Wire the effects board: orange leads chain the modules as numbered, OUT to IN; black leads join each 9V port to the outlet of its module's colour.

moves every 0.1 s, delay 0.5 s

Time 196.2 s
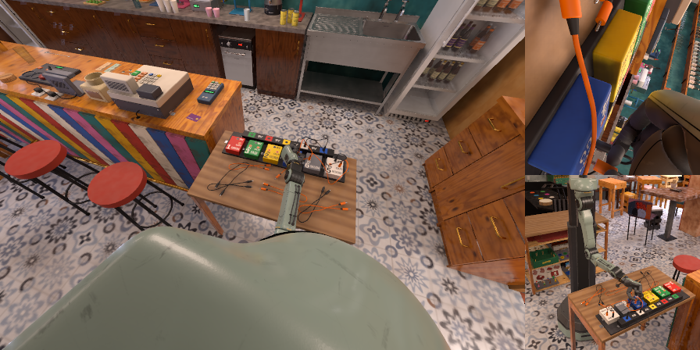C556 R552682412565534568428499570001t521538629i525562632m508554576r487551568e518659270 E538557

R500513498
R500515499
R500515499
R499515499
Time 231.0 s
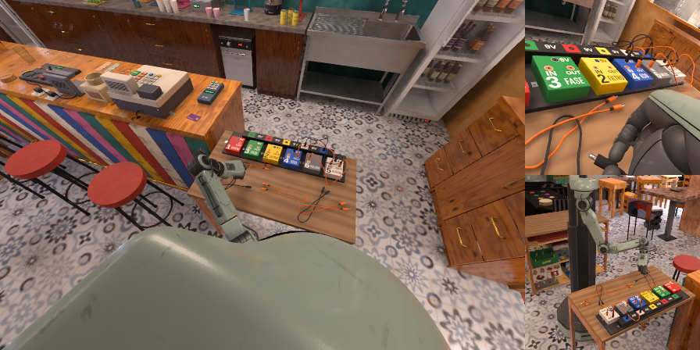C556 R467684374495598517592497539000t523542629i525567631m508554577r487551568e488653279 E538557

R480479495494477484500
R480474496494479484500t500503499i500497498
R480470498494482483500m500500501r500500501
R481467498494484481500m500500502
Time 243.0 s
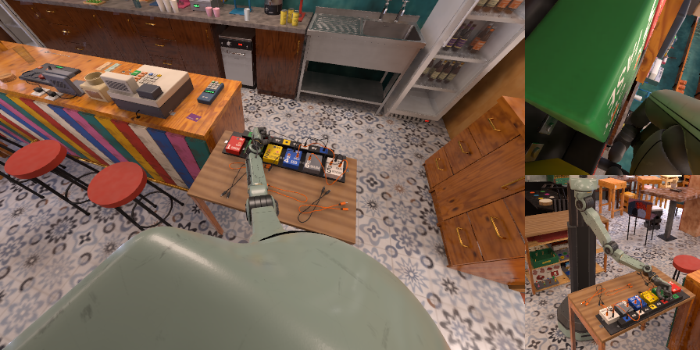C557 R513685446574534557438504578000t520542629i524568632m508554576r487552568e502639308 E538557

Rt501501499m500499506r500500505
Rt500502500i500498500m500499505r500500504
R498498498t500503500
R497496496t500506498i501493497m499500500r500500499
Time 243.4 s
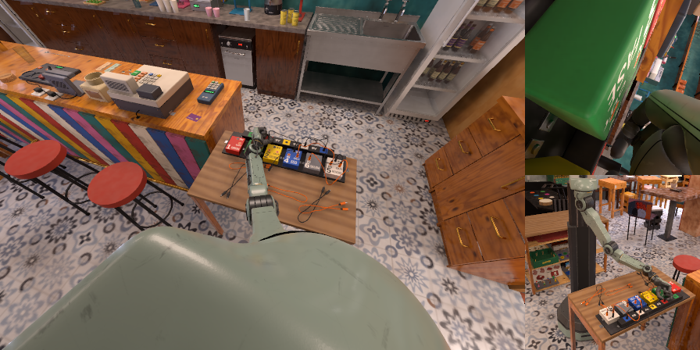C557 R513685446574534557438504578010t521535629i523576631m508553580r487550571e502639308 E538557

R494490494499500501500t501500500i500498500m500501501r500500501
R493485492498499503500t500501500i500499500
R494482493496499505500t501507497i502492497m500500498r500500499
R496482495495499506500t500499500i500499500m499500500r500499500
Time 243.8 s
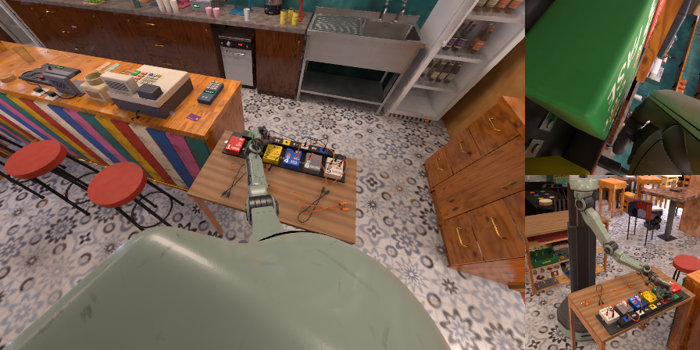C557 R513685446575534557438504578014t522533629i523580631m508552588r487549579e502639308 E538557

R497481497495498507500t500501500i500499500m499500500r500500499
R498482496494498508500t499497502i499505502m500500502r500500501
R499481493492497510500
R500481491490497513500
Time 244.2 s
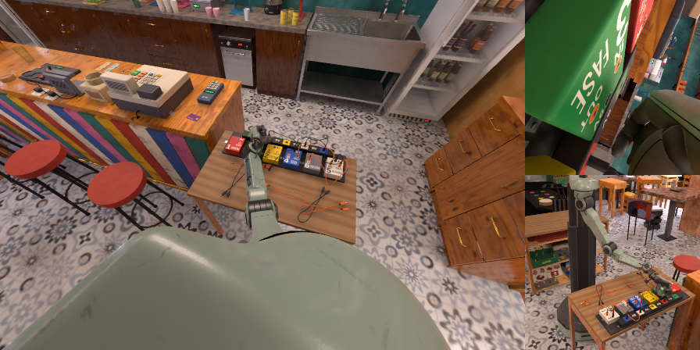C557 R510681443573536557437504578009t523536628i524576630m508553590r487549580e502642304 E538557

R503485487487497516500
R508494482484497518500
R512503477481497519500
R514509474479497520500
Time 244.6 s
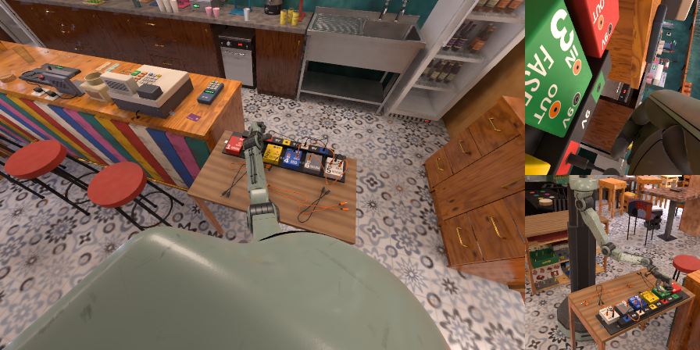C557 R509674441567548556435503576006t523538628i524574630m507553589r487548579e503643303 E538557

R515510474479497520500
R515512474480497519500
R514510478482498516500
R510508484486499512500
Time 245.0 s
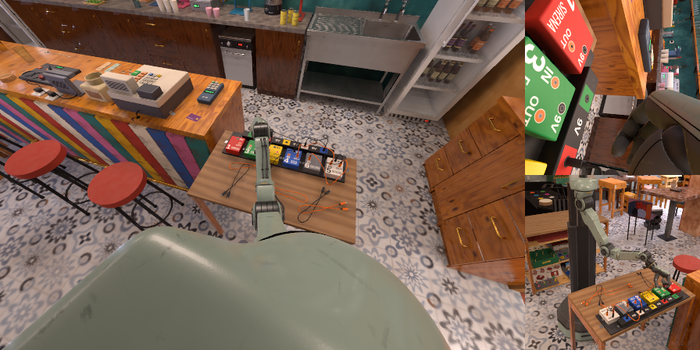C557 R509669435551572548430502571008t522537628i524576630m508552590r487548580e508642304 E538557

R506504491491500507500
R503503496
hold
hold
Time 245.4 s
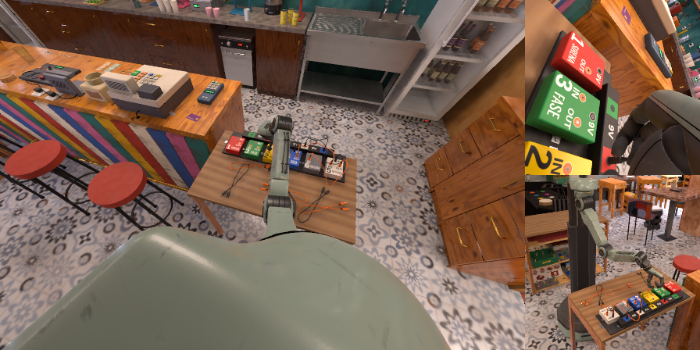C557 R514674422525594525425502566008t522537628i524576630m508552590r487548580e517639308 E538557

R500500493501499500500
R500501485503497499500
R500501473505494497500
R500501463507491496500
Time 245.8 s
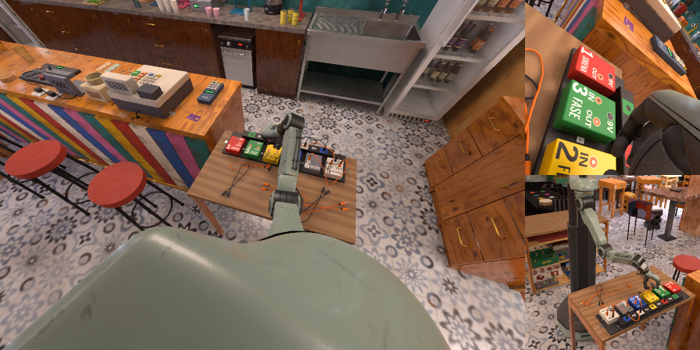C557 R516676417514598512424503565008t522537628i524576630m508552590r487548580e522636311 E538557

R500502459508490496500
R500502461507490496500
R500502471505493497500
R500502481503495498500
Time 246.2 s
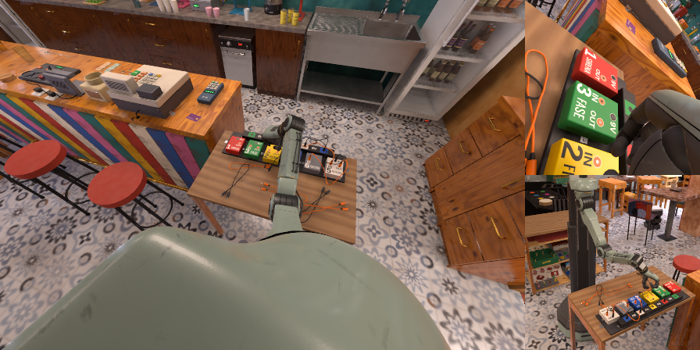C557 R516676414514598514423502563008t522537628i524576630m508552590r487548580e522639308 E538557

R500502491
hold
R501500500500500500500
hold
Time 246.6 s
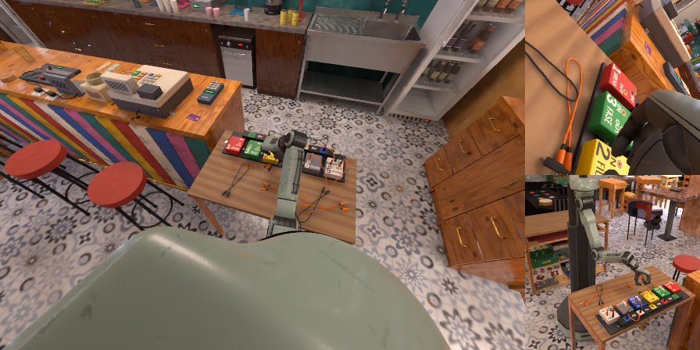C556 R516676398517595528415500552008t522537628i524576630m508552590r487548580e520650291 E538557

R500501500
R499505500
R499510501
R498518502499500500500
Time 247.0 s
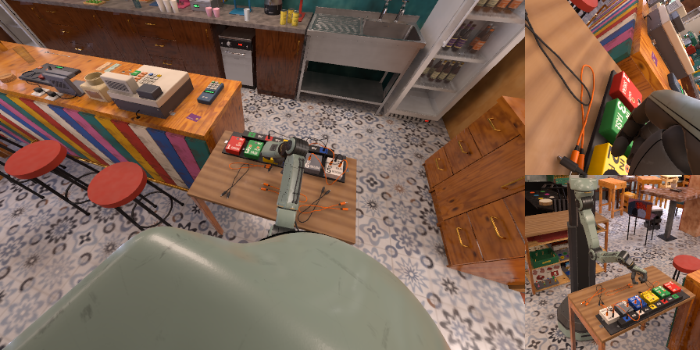C557 R516677393517593532412500548008t522537628i524576630m508552590r487548580e520653286 E538557

R497524503
R496527504499500501500
R496527504
R498522503
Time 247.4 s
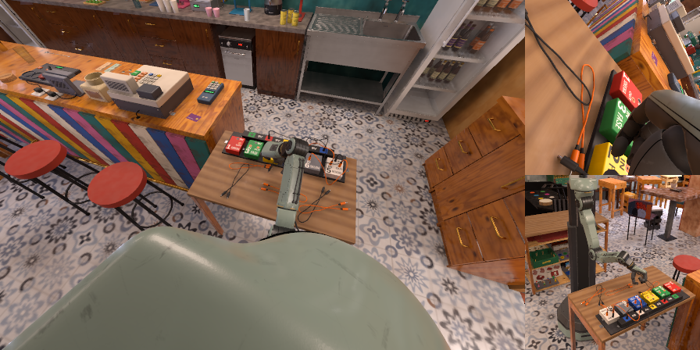C557 R516678393517593532412500548008t522537628i524576630m508552590r487548580e520653285 E538557

R499517502500500500500
R500513501
R500510502
R500507501
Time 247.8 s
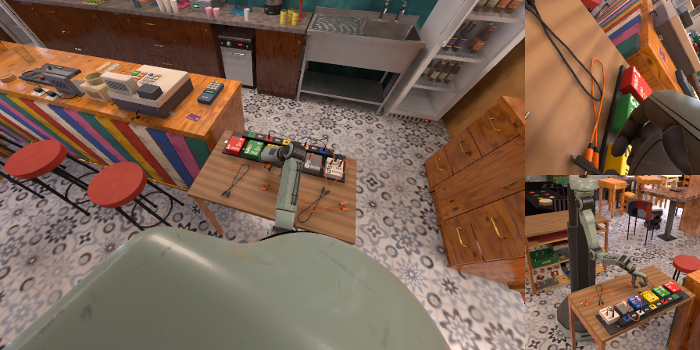C557 R515688394516594530412500548008t522537628i524576630m508552590r487548580e519653285 E538557

R500504501
hold
R500500500
hold
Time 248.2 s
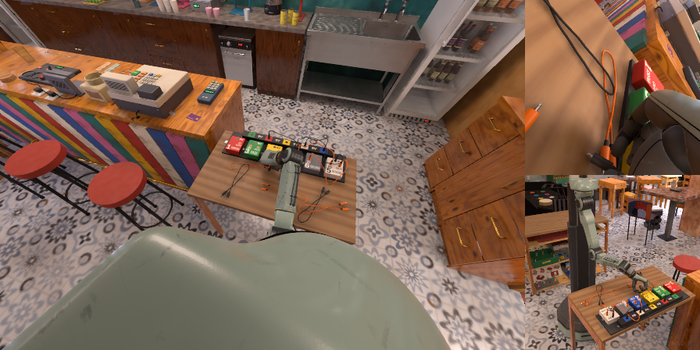C557 R514696395516594530412500548008t522537628i524576630m508552590r487548580e519654284 E538557

hold
R500500502496500502500
R500500503492500504500
R501501504492500505500
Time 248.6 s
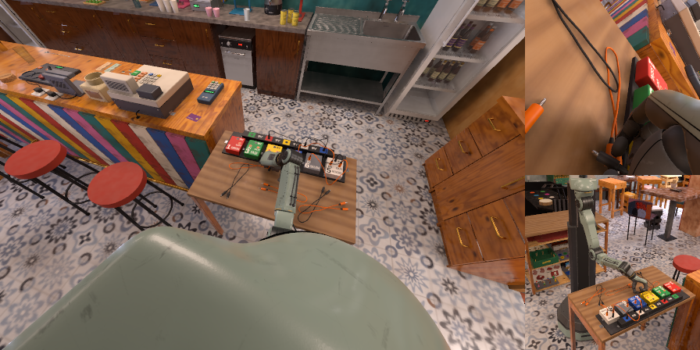C557 R514698396516594530412500548008t522537628i524576630m508552590r487548580e519653284 E538557

R501502503493500504500
R501501501495500502500
R500502500498500501500
hold
Rm500500499
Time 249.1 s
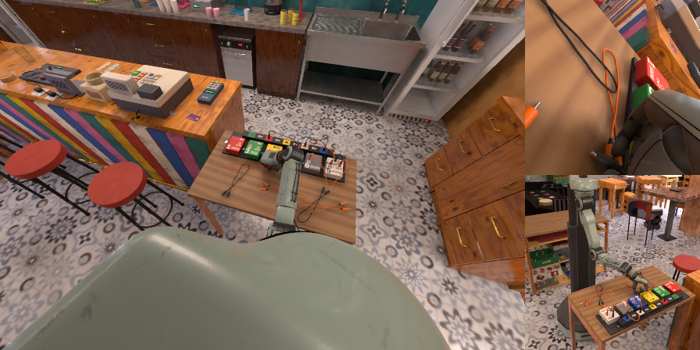C557 R514699396513597523412500548008t522537628i524576630m508552590r487548580e520652288 E538557

Rt500502500i500499500
Rt500505500i500495500
Rt500504500
Rt500503500i500495500
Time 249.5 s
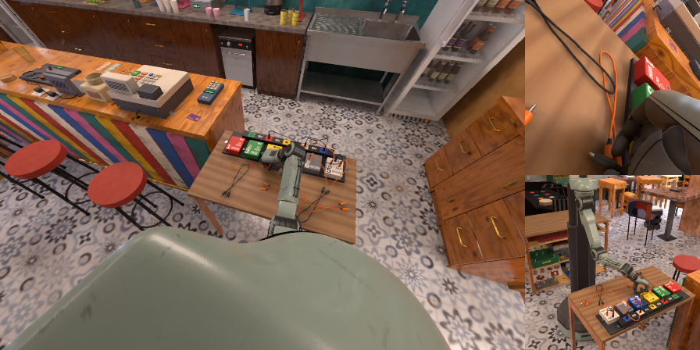C556 R514698397509598518412499548008t522537628i524576630m508552590r487548580e521649293 E538557

Rt500502500i500495500m500500501
Rt500497500i500499500
Rt500500499i500498499m500500499r500500499
Rt501504497i501496497m500500496r500500497
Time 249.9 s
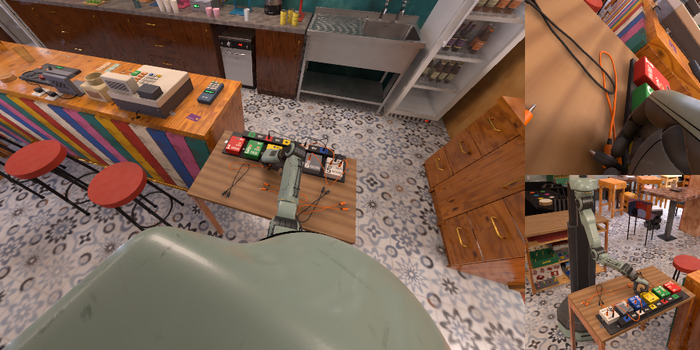C556 R514698397509598519412499548004t522540628i524573630m508552589r487548580e521649292 E538557

Rt501506497i501494497r500500496
Rm500500496
Rt501506498i501494498m500500496r500500496
Rm500500496
